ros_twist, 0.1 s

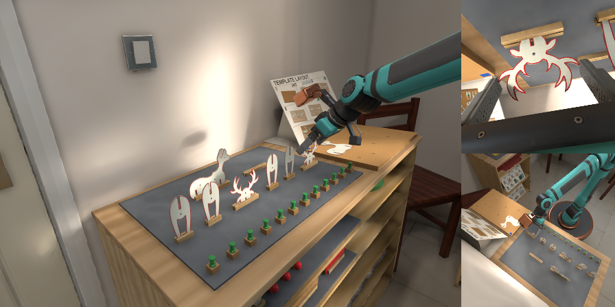R 646 -23 81, 62 16 -77, -25 97 0, 104. Base. Camera 47 574 377, 83 -43 -35, -48 -88 -6

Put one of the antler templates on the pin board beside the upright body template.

twist: {linear: {x: 0.015, y: -0.070, z: 0.113}, angular: {x: -0.10, y: 0.17, z: 0.00}}
gripper: {position: 0.099}
cmd_vel: {linear: {x: 0.000, y: 0.000}, angular: {z: 0.00}}
